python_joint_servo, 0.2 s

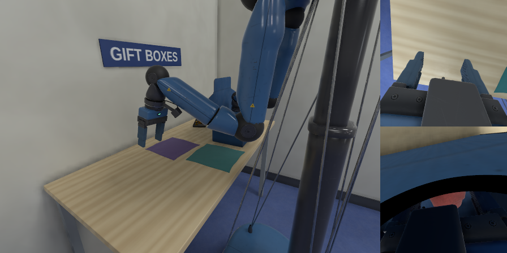R joints 38 5 87 -1 -88 -39, 395 -467 52, 4 -6 -100, 2 -100 6, 88. L joints 22 -3 129 1 -112 -22, 403 345 233, 21 8 -97, 1 -100 -8, 70. Torso joints 797. Base. Camera -65 743 471, 56 -77 -31, -82 -57 -4
right.servo_j([0.665, 0.088, 1.510, -0.016, -1.528, -0.683])
right.gripper.move(0.088)
left.servo_j([0.387, -0.058, 2.245, 0.010, -1.957, -0.384])
left.gripper.move(0.070)
torso.move(0.797)
base.move(0.000, 0.000, 0.000)

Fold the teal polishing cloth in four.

right.servo_j([0.667, 0.083, 1.618, -0.016, -1.633, -0.686])
